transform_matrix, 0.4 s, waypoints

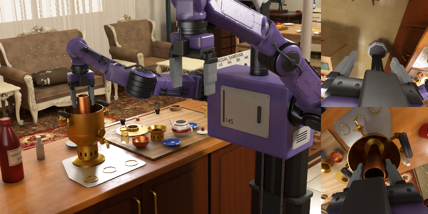R 375 -586 1178, 0 0 -100, 94 -33 0, 58. L 560 170 1409, 0 0 -100, 0 -100 0, 94. Base. Camera 1333 890 1684, -65 -70 -29, -73 69 -3
right matrix: 0.328 0.945 -0.003 0.375 0.945 -0.328 0.000 -0.586 -0.001 -0.003 -1.000 1.178; gripper: 0.058
left matrix: 1.000 -0.001 0.002 0.560 -0.001 -1.000 0.001 0.170 0.002 -0.001 -1.000 1.409; gripper: 0.094
base: 0.000 0.000 0.000

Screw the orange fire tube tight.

right matrix: -0.337 0.941 -0.003 0.375 0.941 0.337 -0.001 -0.586 0.000 -0.003 -1.000 1.178
left matrix: 1.000 -0.001 0.002 0.561 -0.001 -1.000 0.001 0.170 0.002 -0.001 -1.000 1.409
base: 0.000 0.000 0.001
